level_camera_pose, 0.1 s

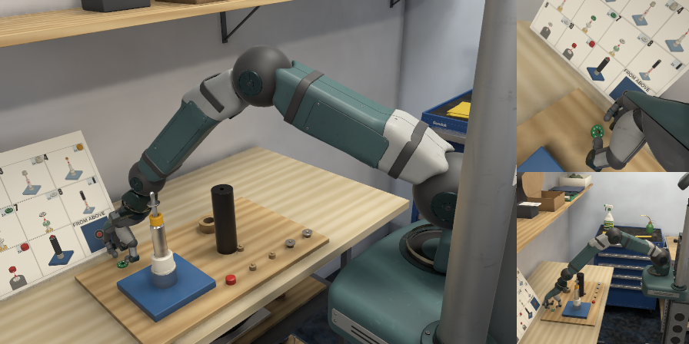R -340 641 919, 2 98 -19, -77 14 62, 21, tips 17 21 107, 17 72 108, 6 43 74. Base. Camera 665, -2 43 90, 100 5 0
R415660480502598481423514562021t500500500i500500500m500500500 B500500500

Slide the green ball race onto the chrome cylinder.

R415663480502598481423514562022
